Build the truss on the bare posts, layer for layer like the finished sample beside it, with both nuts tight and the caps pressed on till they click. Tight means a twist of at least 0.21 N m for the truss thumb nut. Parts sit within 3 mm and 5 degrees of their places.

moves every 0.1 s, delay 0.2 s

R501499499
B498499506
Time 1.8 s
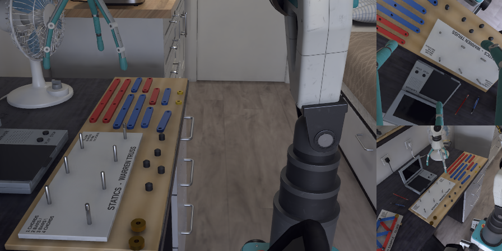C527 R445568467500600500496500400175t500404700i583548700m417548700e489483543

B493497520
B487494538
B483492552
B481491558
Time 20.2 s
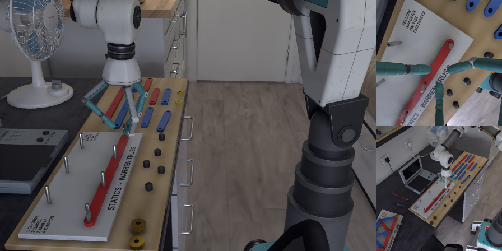C527 R461615463494600503600506496031t500478667i519511667m482511667e475509540

R504499566499500498500
R504498566500500498500
R504499565500501498500
R503499563500501498500e549526551
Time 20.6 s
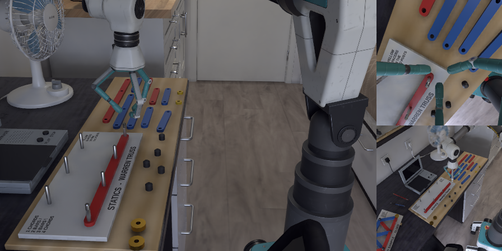C527 R461615486496600501600504496031t500478667i519511667m482511667e487511562

R504501560500501498500e549526546
R503503554500500498500e545522538
R503507547500500499500e538516528
R502511537500500499500
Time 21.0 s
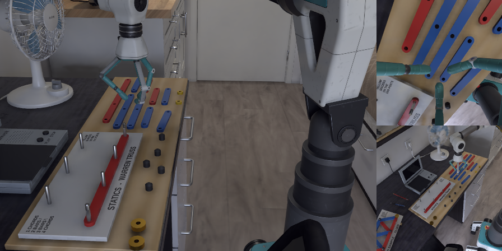C527 R462615508498600500600502495031t500478667i519511667m482511667e503519581

R502516528
R501517517
R502517508
R501511502
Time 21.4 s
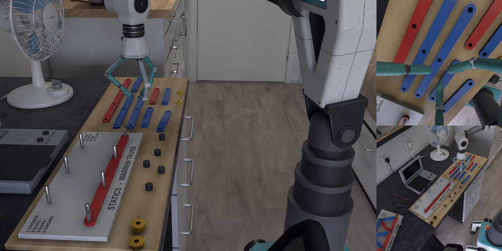C527 R463620520500600500600500495031t500478667i519511667m482511667e514524589

R501505500
hold
hold
R501504499
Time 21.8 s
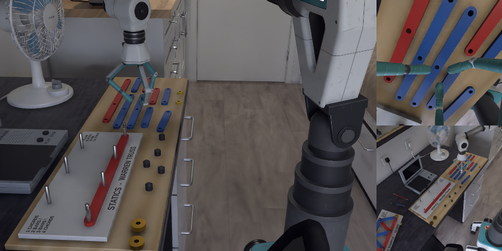C527 R463624522500600500600500495031t500478667i519511667m482511667e515525589

R501509499
R501513499
R501513499e499510499
R501511499e500510500
R501508500e500506500
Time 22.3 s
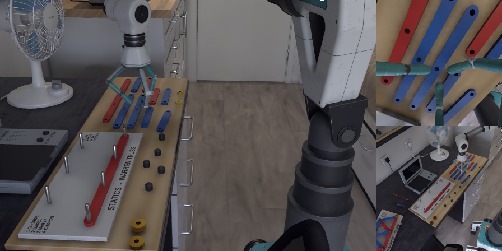C527 R463626522500600500600500495031t500478667i519511667m482511667e514526589

R501507500
R500505499
hold
Rm499500501
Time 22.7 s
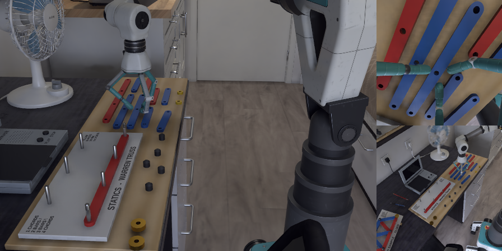C527 R463630522500600500600500495031t500478667i519511667m482511667e514528588

hold
hold
Rt500505500i496497500m504498500
hold
Rt500501500i496497500m505497500
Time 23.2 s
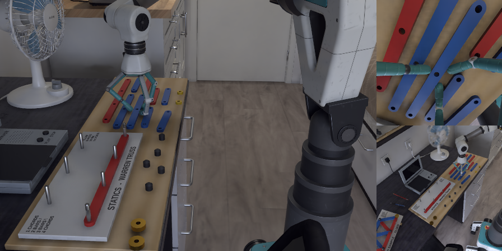C527 R463631522500600500600500495031t500478667i519511667m481511668e513528588

Rt500499500i496497500m499500500
Ri495497500
Ri495497499
Ri495496499
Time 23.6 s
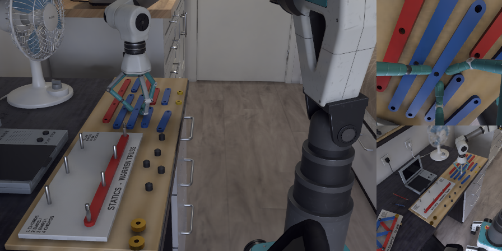C527 R463631522500600500600500495025t500479668i515509668m484509668e513528588

Ri499498499m501500499
Rt500504498i498497498m504498498
Rt500506497i497497497m506497497
R501494499t500504498i498497498m503498499
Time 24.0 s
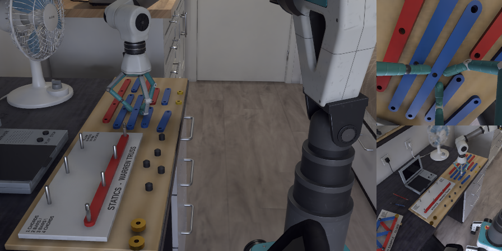C527 R463631522500600500600500495024t500478668i511508668m483510668e513528588

R501487499i497497498
R501476498i497496498
R500467495
R497460486i498496498
